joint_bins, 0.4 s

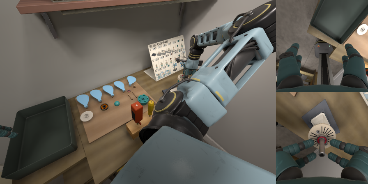R joints 38 134 -87 82 132 -63 15, 75 -712 978, -4 -1 -100, 24 -97 0, 32, tips 19 -24 109, 19 25 109, -19 21 109, -19 -22 109. L joints 106 18 -92 76 -76 96 -31, 510 47 1080, 0 0 -100, 0 -100 0, 112, tips 19 66 131, 19 -66 131, -19 -66 131, -19 66 131. Torso joints 699. Base. Head -62 45. Camera 90 -74 1402, 33 -62 -71, -88 -47 0

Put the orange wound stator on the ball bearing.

127 132 134 127 129 121 128 74 128 128 128 128 128 128 128 129 129 128 128 128 128 128 128 128 128 128 128 255 128 128 128 128 128 128 128 128 128 128 128 128 128 128 128 128 128 128
